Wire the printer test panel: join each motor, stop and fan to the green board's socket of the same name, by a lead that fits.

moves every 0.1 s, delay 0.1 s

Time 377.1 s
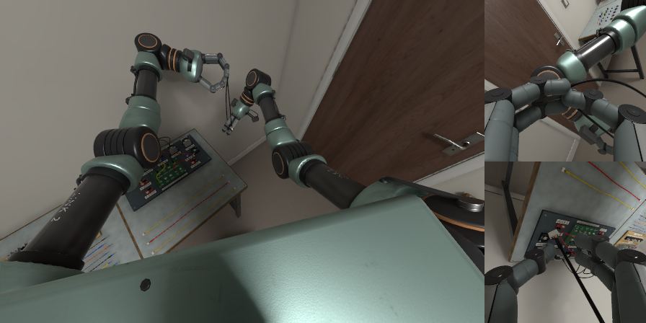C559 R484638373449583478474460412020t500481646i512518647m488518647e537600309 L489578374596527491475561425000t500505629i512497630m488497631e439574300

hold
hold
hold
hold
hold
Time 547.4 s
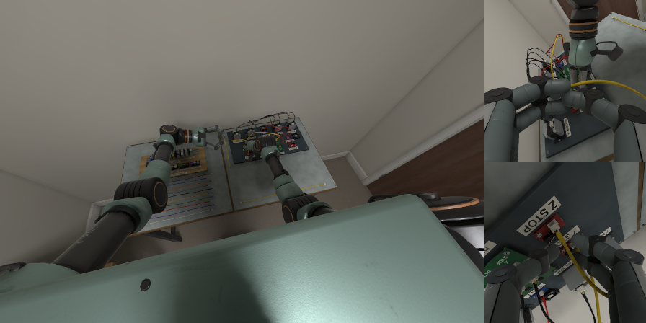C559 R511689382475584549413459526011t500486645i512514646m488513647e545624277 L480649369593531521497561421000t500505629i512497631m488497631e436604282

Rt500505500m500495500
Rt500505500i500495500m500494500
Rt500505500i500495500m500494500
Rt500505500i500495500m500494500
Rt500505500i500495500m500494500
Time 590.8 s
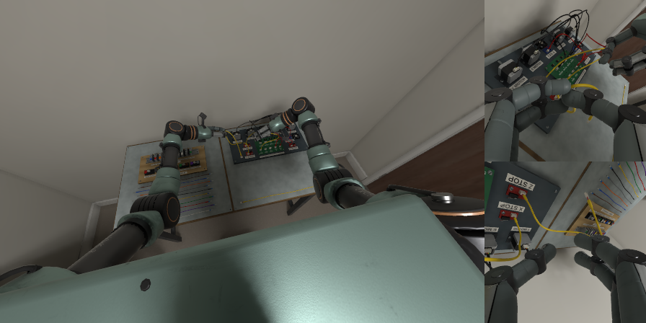C559 R519652375429570500451450429019t500481645i512518646m488518647e569615295 L480649378579547540560456434000t500505629i512497631m488497631e443611275

hold
hold
hold
R500499497 L499499499
hold
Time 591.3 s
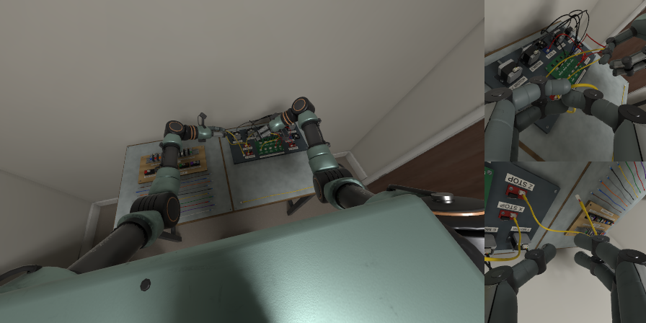C559 R519652375429571499451450429019t500481645i512518646m488518647e569615295 L480649378579547540560456434000t500505629i512497631m488497631e443611275

R499499498
R499499499
hold
hold
hold
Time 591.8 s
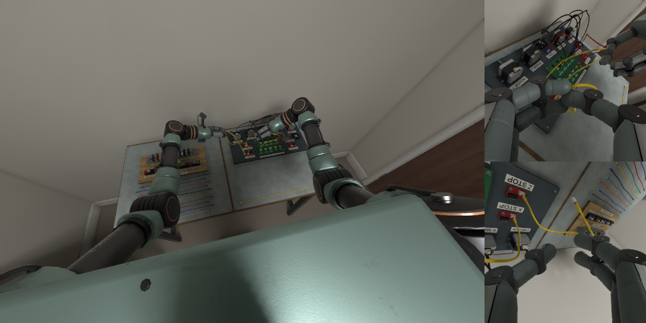C559 R519652374429571499451450429019t500481645i512518646m488518647e569615295 L480649378579547540560456433000t500505629i512497631m488497631e443611275

hold
hold
hold
hold
hold
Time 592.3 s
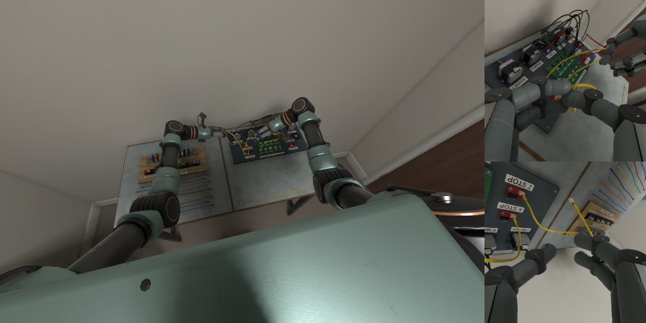C559 R519652374429571499451450429019t500481645i512518646m488518647e569615295 L480649378579547540560456433000t500505629i512497631m488497631e443611275

hold
hold
hold
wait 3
L500499499500499500500 B500501499
B499502498
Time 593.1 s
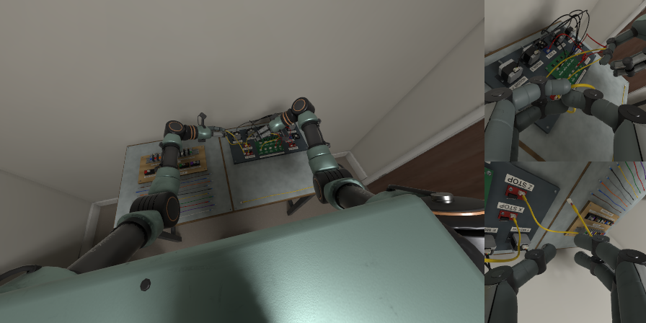C559 R519652374429571499451450429019t500481645i512518646m488518647e569615295 L480649378579547540560456433000t500505629i512497631m488497631e443611275

L501499500 B499504498
L500498500 B498505497
L501498501500499500500 B498507496
L501499502 B498508495
L502499502500499500500 B498510495
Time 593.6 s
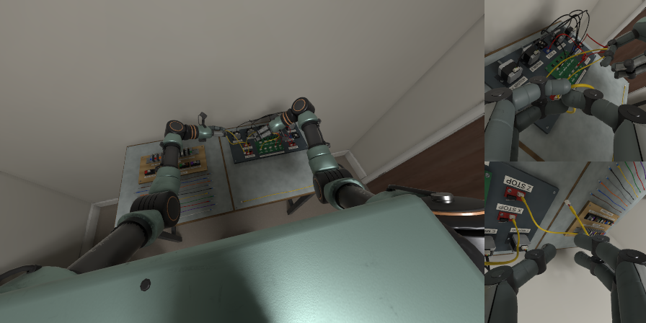C559 R519652374429571499451450429019t500481645i512518646m488518647e569615295 L480649378578547541561456434000t500505629i512497631m488497631e443611275

L501498503500499500500 B497511494
L502499503500498500500 B496512493
L503498503 B496513492
L503499503501498500500 B496513492
L503498504501498500500 B496514492
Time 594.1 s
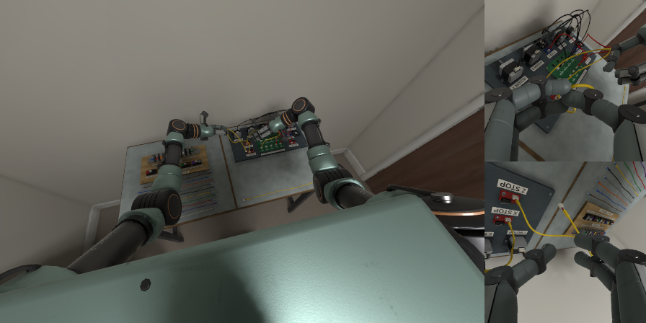C559 R519652374429571499451450429019t500481645i512518646m488518647e569615295 L482649381577547543563456436000t500505629i512497631m488497631e444609277

L503499505500498500500 B496515491
L504498505500498500500 B496516491
L503499505500498500500 B496516490
L503499504500498500500 B496516490
L503498505500498500500 B495517490
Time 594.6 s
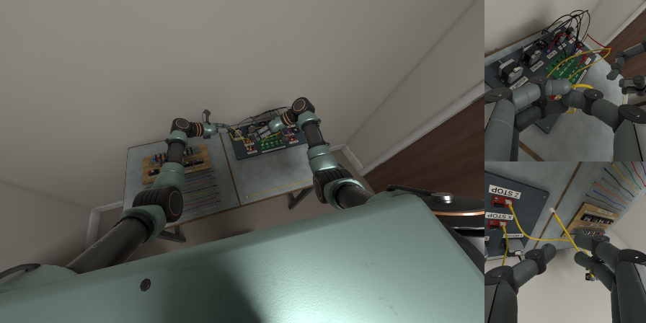C559 R519652374429571499451450429019t500481645i512518646m488518647e569615295 L484649384575547546565456438000t500505629i512497631m488497631e445608278

L503498505500498500500 B495517490
L503498506500498500500 B495517490
L503499505500498500500 B496517490
L503499505500498500500 B495517491
L503498506501498500500 B495517490
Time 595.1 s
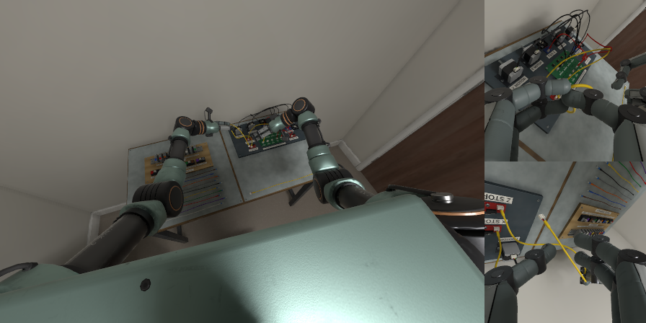C559 R519652374429571500451450429019t500481645i512518646m488518647e569615295 L486649388574547548567456440000t500505629i512497631m488497631e446605281

L503499505500498500500 B496516491
L504498504500498500500 B496516491
L503498504500498500500 B496515492
L502499504500498500500 B496514491
L502498503500498500500 B496513492
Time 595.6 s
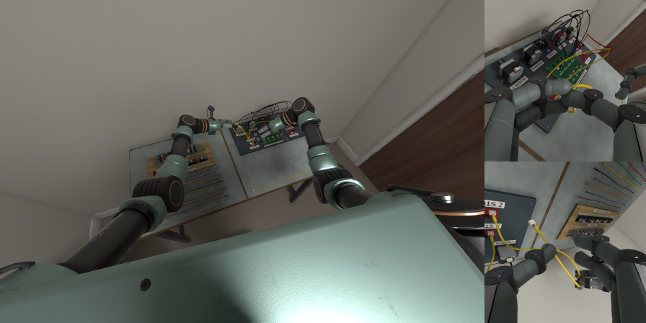C559 R519652374429571499451450429019t500481645i512518646m488518647e569615295 L488649391572547551569456443000t500505629i512497631m488497631e447602284

L502498503 B497512493
L502498503501499500500 B497511494
L501498502 B497510494
L501499502500499500500 B497509495
L502498501500499500500 B498507496
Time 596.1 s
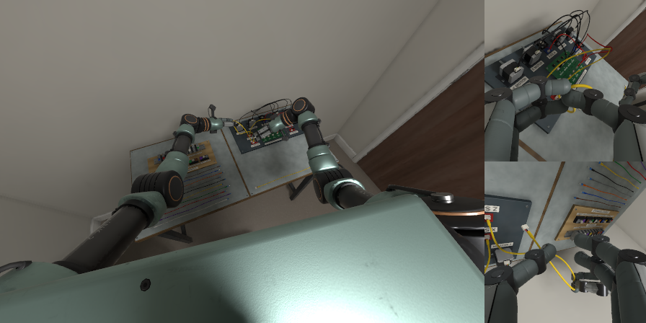C559 R519652374429571499451450429019t500481645i512518646m488518647e569615295 L489649394571547553570456444000t500505629i512497631m488497631e447599286

L501498500500499500500 B499506496
L501499500500499500500 B499505497
B499504498
L500498499
hold
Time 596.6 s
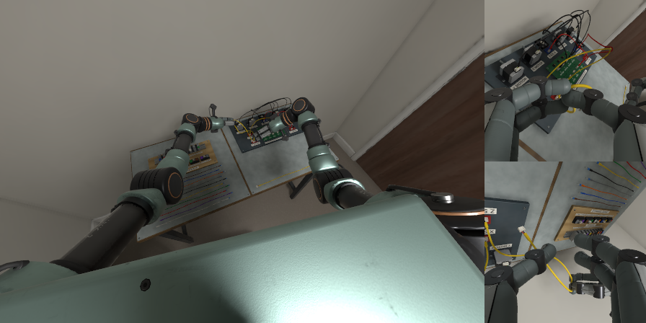C559 R519652374429571499451450429019t500481645i512518646m488518647e569615295 L489649395570547554571456445000t500505630i512497631m488497631e447598287

hold
hold
hold
hold
R496507500498504495500t500498500i500502500m500502500
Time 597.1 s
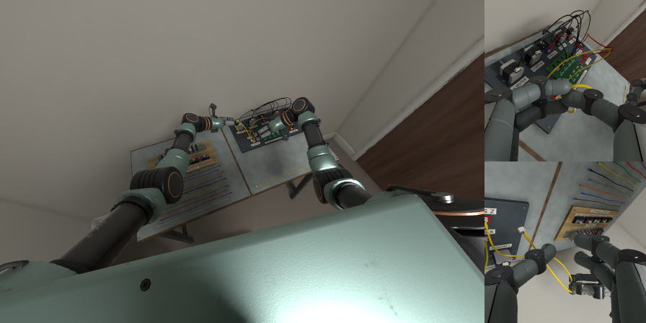C559 R519652374429571499451450429019t500481645i512518646m488518647e569615295 L489649396570547554571456445000t500505630i512497631m488497631e447597287

R492515502495509490500
R490519503494511487500
R491518504495511487500
R491516504496512487500
R492515503497512487500
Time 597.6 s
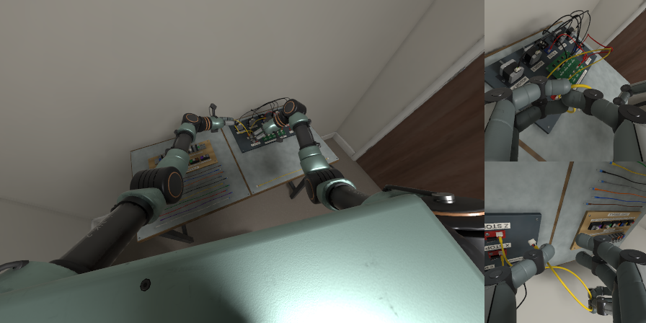C559 R516660376441581503434454440023t500479645i512519646m488519647e562616295 L489649396570547554571456445000t500505630i512497631m488497631e447597288

R493513503497512487500
R493511503498512487500
R493509503499513487500
R493508503500513487500
R494505503500513488500
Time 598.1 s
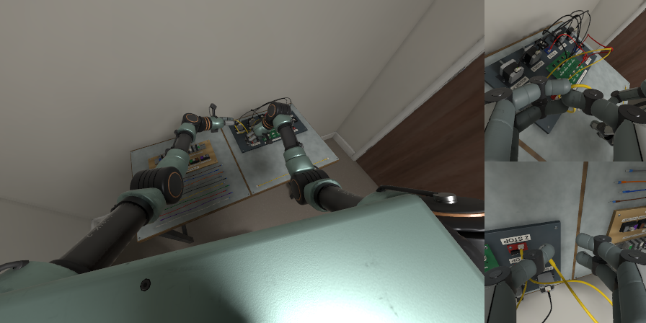C559 R513667378462592509414469459023t500479645i512520646m488520647e551616295 L489649396570547554571456445000t500505630i512497631m488497631e447598288

R494503504501513488500
R494501505502513488500
R494499506504512489500
R494497507504511490500
R495497509504510491500
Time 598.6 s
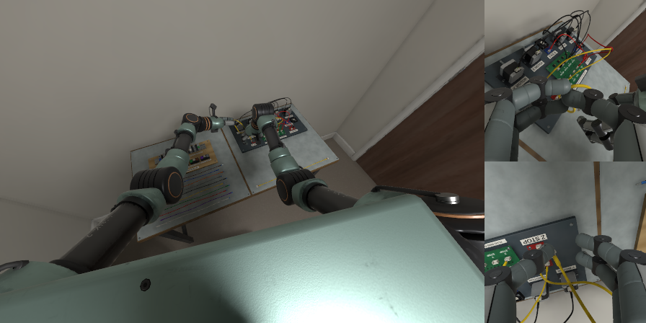C559 R510669382485597518403489480023t500479645i512520646m488520647e540614294 L489649395570547554571456445000t500505630i512497631m488497631e447598287

R497498512503507493500
R499501513
R501502514501501499500
R502502513
R502500507
